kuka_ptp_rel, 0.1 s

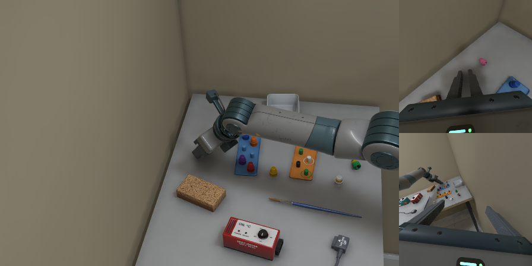R joints -10 4 -7 135 -141 68 -6, 487 -53 183, 64 65 -41, 52 -76 -40, 128. L joints 43 18 38 44 1 -55 154, 775 645 21, 56 18 -81, 31 -95 0, 18. Torso joints 836. Camera -271 1061 1113, 69 -27 -67, -43 -90 -7

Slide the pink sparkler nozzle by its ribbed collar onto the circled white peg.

L: PTP_REL {A1 -0.63, A2 -0.85, A3 0.16, A4 3.03, A5 -1.00, A6 -1.70, A7 1.38}
L: GRIP(45.1)
